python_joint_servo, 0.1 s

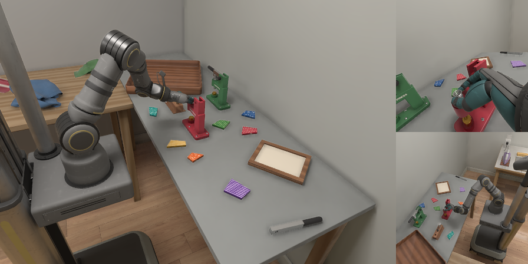R joints -7 33 39 118 68 -67 27, 520 220 935, 77 38 -51, 44 -90 0, 8, tips 13 24 104, 13 52 105, 5 38 53. Torso joints 514. Base. Camera 106 -688 1473, 36 73 -58, 90 -43 3
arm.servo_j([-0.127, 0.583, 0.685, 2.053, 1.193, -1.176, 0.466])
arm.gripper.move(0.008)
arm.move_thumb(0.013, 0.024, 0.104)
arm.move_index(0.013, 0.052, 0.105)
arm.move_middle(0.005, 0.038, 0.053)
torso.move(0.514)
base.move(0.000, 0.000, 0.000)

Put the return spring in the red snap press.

arm.servo_j([-0.128, 0.587, 0.682, 2.053, 1.189, -1.178, 0.469])
arm.move_thumb(0.014, 0.024, 0.104)
arm.move_index(0.013, 0.053, 0.105)
